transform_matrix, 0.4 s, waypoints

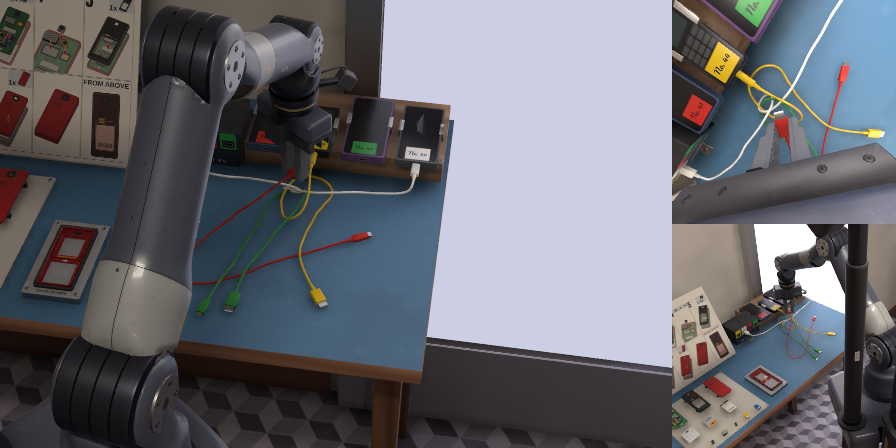R 550 232 88, 0 0 -100, -1 -100 0, 15. Base. Camera -308 -680 1193, 52 50 -70, 70 -71 1
matrix: 1.000 -0.008 0.002 0.550 -0.008 -1.000 -0.004 0.232 0.002 0.004 -1.000 0.088; gripper: 0.015
base: 0.000 0.000 0.000

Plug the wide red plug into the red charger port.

matrix: 0.879 0.477 0.006 0.503 0.477 -0.879 0.008 0.350 0.009 -0.004 -1.000 0.084; gripper: 0.000
